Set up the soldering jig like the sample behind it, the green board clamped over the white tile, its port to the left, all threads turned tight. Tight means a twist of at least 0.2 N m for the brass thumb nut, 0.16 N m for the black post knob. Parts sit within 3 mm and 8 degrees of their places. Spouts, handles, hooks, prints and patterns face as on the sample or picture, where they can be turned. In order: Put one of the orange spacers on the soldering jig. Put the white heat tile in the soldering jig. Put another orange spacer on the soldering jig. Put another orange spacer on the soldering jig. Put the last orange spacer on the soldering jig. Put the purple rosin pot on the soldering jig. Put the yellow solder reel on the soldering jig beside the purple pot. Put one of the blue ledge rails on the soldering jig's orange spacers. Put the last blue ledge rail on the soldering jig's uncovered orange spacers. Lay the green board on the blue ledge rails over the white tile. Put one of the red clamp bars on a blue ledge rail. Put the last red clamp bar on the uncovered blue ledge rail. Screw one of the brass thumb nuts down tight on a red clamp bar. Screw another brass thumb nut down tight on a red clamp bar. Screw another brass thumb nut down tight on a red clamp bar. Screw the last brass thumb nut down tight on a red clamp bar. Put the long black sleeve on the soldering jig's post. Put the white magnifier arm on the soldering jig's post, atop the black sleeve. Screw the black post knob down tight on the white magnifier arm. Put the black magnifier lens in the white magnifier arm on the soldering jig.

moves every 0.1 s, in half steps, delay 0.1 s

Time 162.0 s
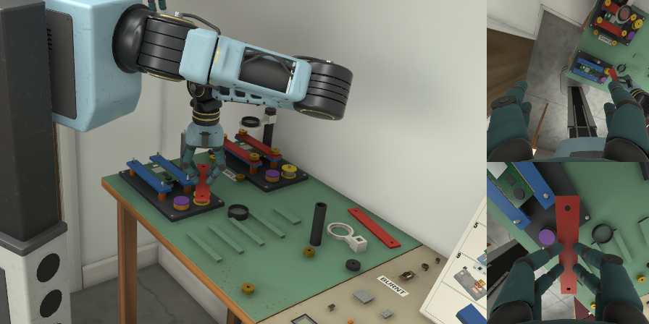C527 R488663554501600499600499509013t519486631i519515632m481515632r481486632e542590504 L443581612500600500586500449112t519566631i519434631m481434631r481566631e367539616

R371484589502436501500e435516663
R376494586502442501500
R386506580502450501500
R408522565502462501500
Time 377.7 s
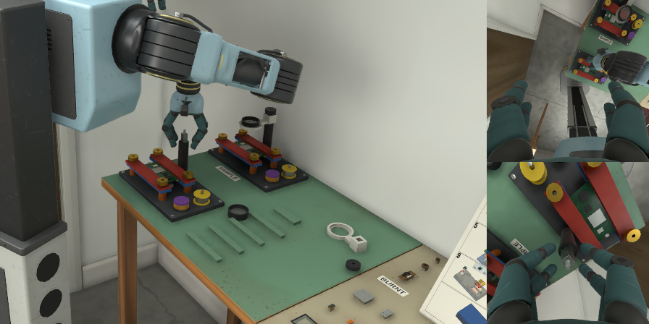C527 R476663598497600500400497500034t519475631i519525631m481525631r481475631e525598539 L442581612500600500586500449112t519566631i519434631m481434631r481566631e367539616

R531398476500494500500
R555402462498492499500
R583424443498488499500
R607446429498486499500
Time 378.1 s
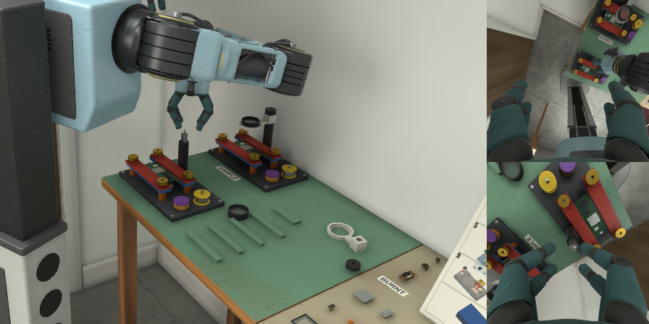C527 R480648596497600500400497498034t519475631i519525631m481525631r481475631e529592536 L442581612500600500586500449112t519566631i519434631m481434631r481566631e367539616

R624472417498484499500
R631492412498484499500
R633510409500484497500
R632522410500482497500
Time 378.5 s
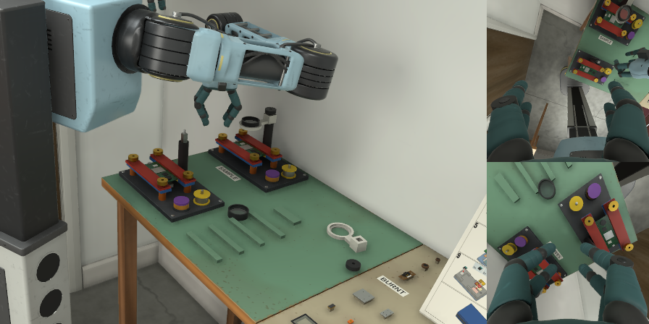C527 R498642584498600500401498490034t519475631i519525631m481525631r481475631e539587519 L442581612500600500586500449112t519566631i519434631m481434631r481566631e367539616

R631532412500482497500e518480374
R628538412498482499500e508480384
R629544414500482497500e500480390
R627546414500482497500
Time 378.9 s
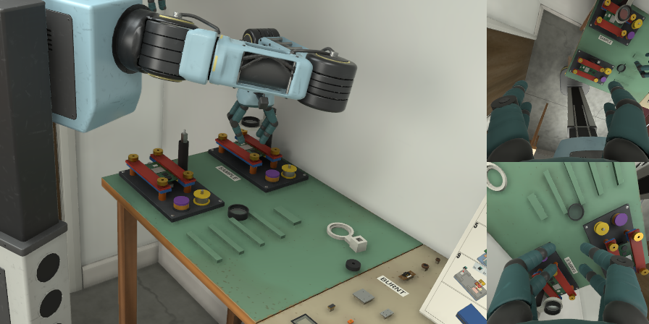C527 R519646571498600500402498480034t519475631i519525631m481525631r481475631e543585498 L442581612500600500586500449112t519566631i519434631m481434631r481566631e367539616

R627550414500482497500
R625550415500482497500
R625552415500482497500
R625554415500482497500
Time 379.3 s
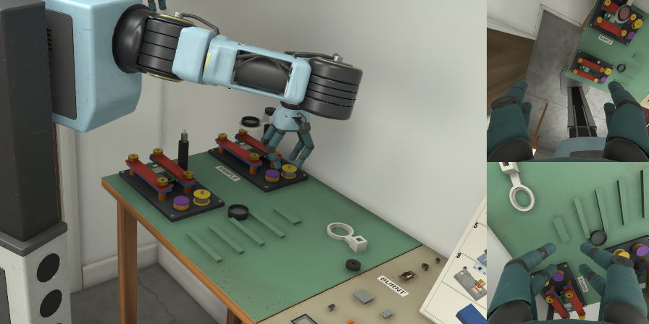C527 R539654558498600500405499470034t519475631i519525631m481525631r481475631e542582483 L442581612500600500586500449112t519566631i519434631m481434631r481566631e367539616

R623556416500484497500
R621558417500484497500
R616556421501486496500
R605556428500488497500
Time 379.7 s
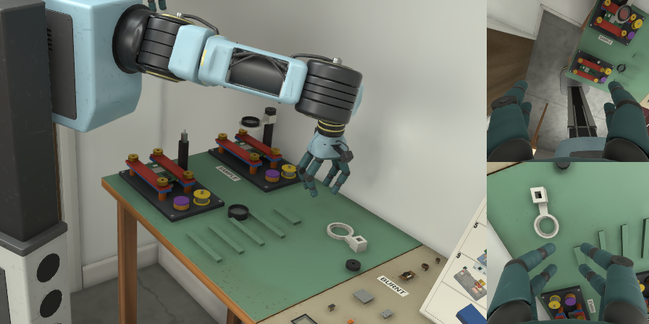C527 R559663545499600500408499462034t519475631i519525631m481525631r481475631e540581476 L443581612500600500586500449112t519566631i519434631m481434631r481566631e367539616

R588556440500490497500
R569554455
R542550472500496497500
R521542486
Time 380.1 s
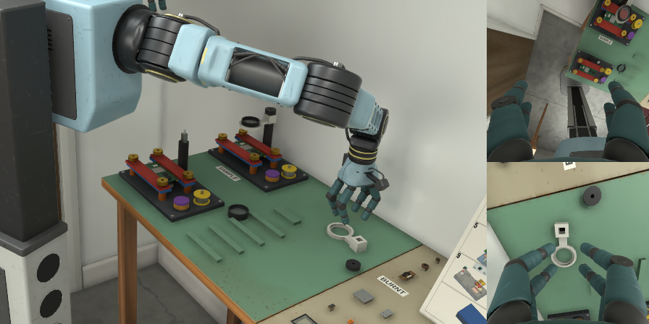C527 R575672534499600500410499456034t519475631i519525631m481525631r481475631e540583476 L443581611500600500586500449112t519566631i519434631m481434631r481566631e367539616

R505526494
R498512499
R496504499501500498500
R497500500
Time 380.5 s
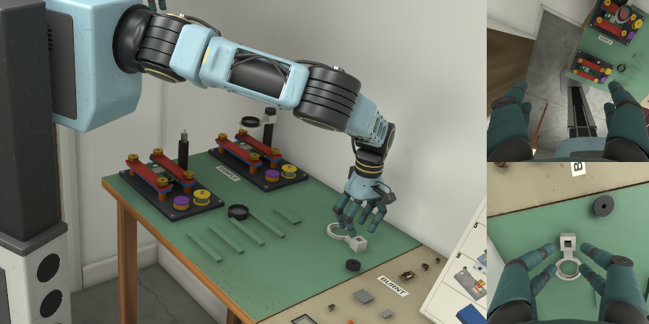C527 R578678533500600499411500455034t519475631i519525631m481525631r481475631e540585478 L443581612500600500586500449112t519566631i519434631m481434631r481566631e367539616

hold
hold
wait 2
R494498501
R494496501
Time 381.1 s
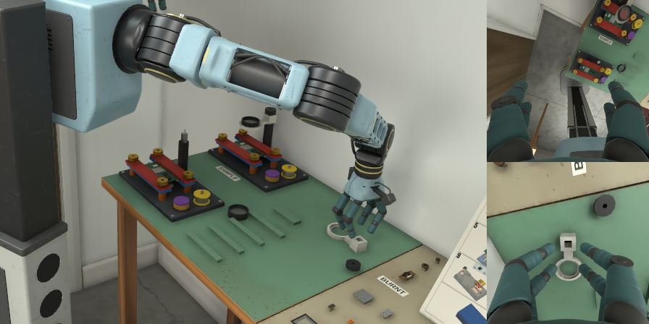C527 R578678533500600500411500455034t519475631i519525631m481525631r481475631e540585478 L443581612500600500586500449112t519566631i519434631m481434631r481566631e367539616

hold
hold
R497498500
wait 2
R497506500
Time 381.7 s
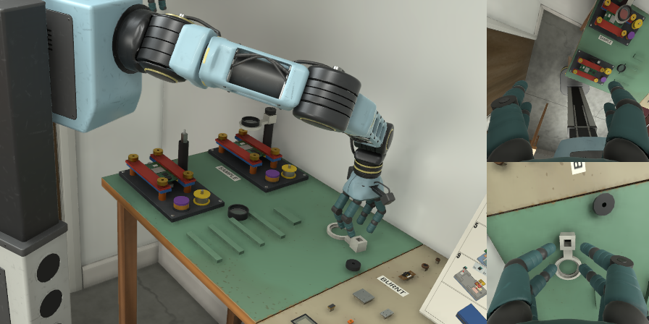C527 R578678533500600500411500455034t519475631i519525631m481525631r481475631e540585478 L443581612500600500586500449112t519566631i519434631m481434631r481566631e367539616

R497514500500498500500
R497522500
R497526500
R496524502
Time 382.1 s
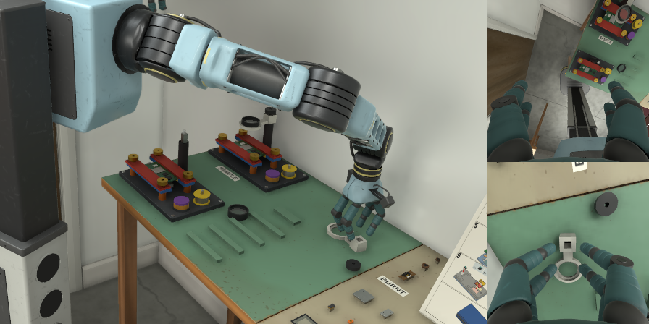C527 R578680533500600500411500455034t519475631i519525631m481525631r481475631e540585479 L443581612500600500586500449112t519566631i519434631m481434631r481566631e367539616

R497522500
R497516500
R497510500
hold
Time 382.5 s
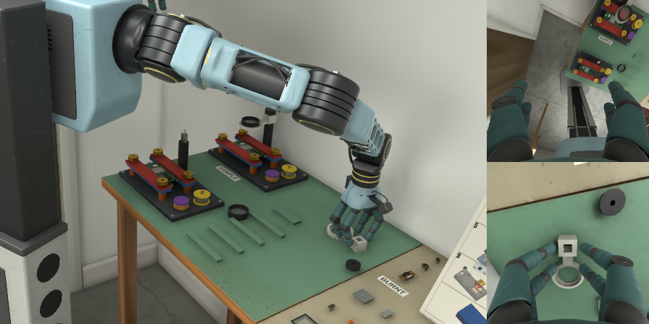C527 R578684533500600500411500454034t519475631i519525631m481525631r481475631e540587480 L443581612500600500586500449112t519566631i519434631m481434631r481566631e367539616

hold
hold
Rt500505500i500495500m500495500r500506500
hold
Rt500505500i500495500m500495500
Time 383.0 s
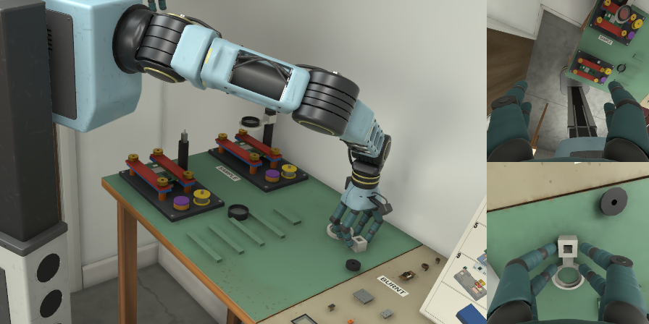C527 R578685533500600500411500454030t519477631i519524631m481523631r481477631e540588481 L443581612500600500586500449112t519566631i519434631m481434631r481566631e367539616

Rt500505500i500495500m500495500r500506500
Rt500505500i500495500m500495500r500506500
Rt500499500i500499500m500495500
Rt500499500m500495500r500506500
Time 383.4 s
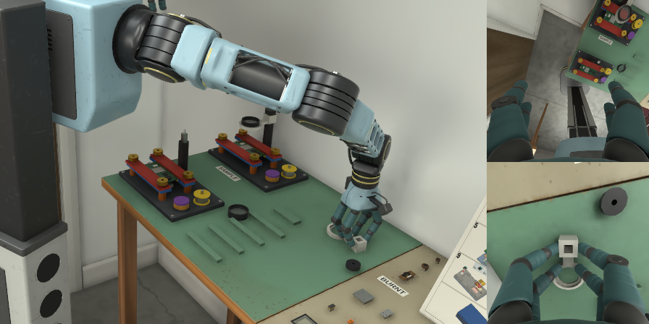C527 R578685533500600500411500454023t519481631i519521632m481517631r481484631e540588481 L443581612500600500586500449112t519566631i519434631m481434631r481566631e367539616

Ri500500499m500495500r500506499
Rm500495500r500506500
Rm500495500r500505500
Rm500495500r500505500
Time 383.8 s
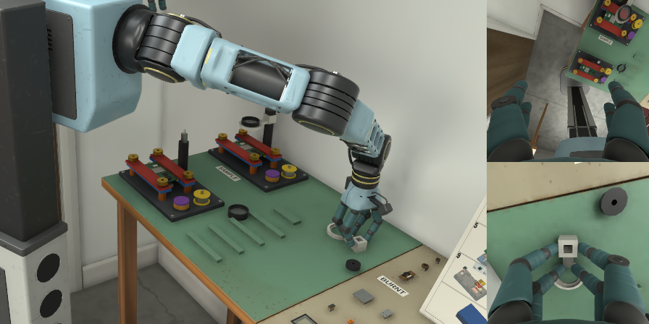C527 R578685533500600500411500454025t519480631i519521631m481512631r481490631e540588481 L443581612500600500586500449112t519566631i519434631m481434631r481566631e367539616

Rm500495500r500505500
Rm500495500
Rt500502500i500499500m500499500r500501500
Rt500512496i500484495m500485492r500515492
Rt500521491i500470486m500472482r500528481
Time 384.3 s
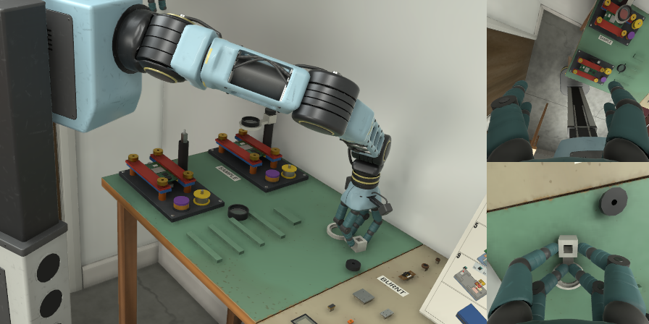C527 R578685533500600500411500454025t519480631i519521631m481508632r481494632e540588481 L443581612500600500586500449112t519566631i519434631m481434631r481566631e367539616

Rt500526487i500462478m500465474r500535473
hold
hold
hold
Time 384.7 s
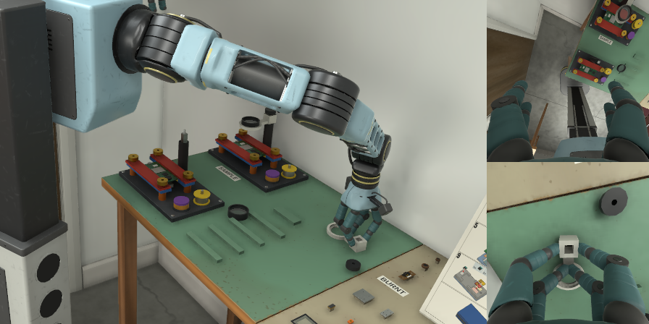C527 R578685533500600500411500454019t519484630i519519631m481505630r481496630e540588481 L443581612500600500586500449112t519566631i519434631m481434631r481566631e367539616

R496482499i500462478
R492466501500496500500
R476448511500490500500
R453440524500482500500
R425436540500472500500
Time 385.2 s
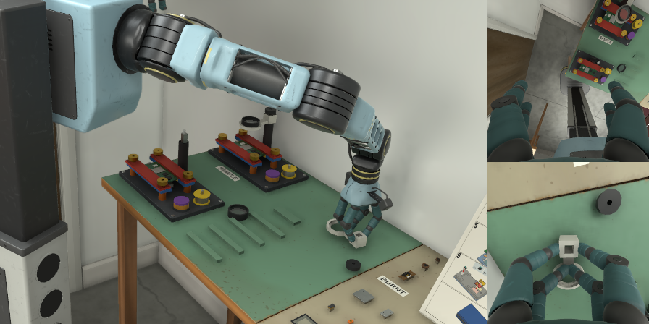C527 R577681534500600500412500453019t519484630i519519631m481505630r481496630e540586479 L443581612500600500586500449112t519566631i519434631m481434631r481566631e367539616

R399434553500462500500
R385436562499452502500
R377436566499446502500
R374440566499442502500e508494522
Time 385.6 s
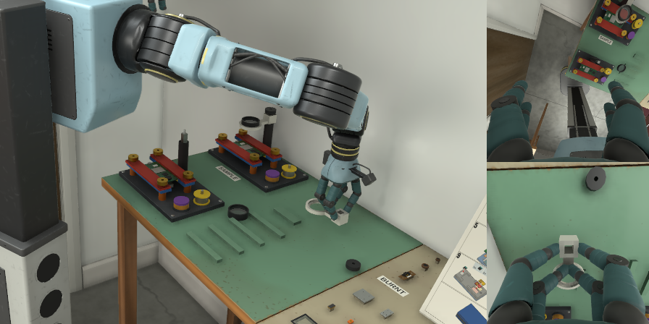C527 R563671541501600500422500438019t519484630i519519631m481505630r481496630e540583476 L443581612500600500586500449112t519566631i519434631m481434631r481566631e367539616

R374440566499438502500
R374442566499436502500
R374444566499432502500
R374444566499432502500
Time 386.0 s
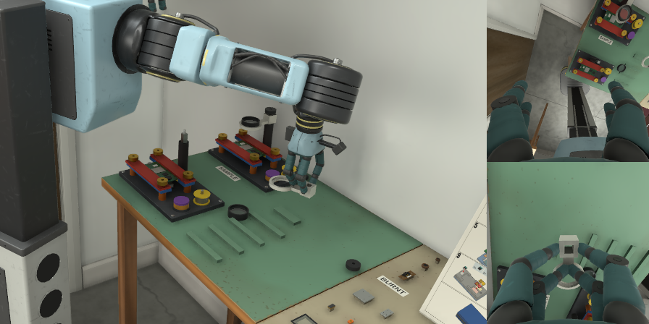C527 R544661552500600499446500416019t519484630i519519631m481505630r481496630e541582479 L443581612500600500586500449112t519566631i519434631m481434631r481566631e367539616

R375446567499432502500
R377446566499432502500
R377448566499430502500
R374450566499432502500
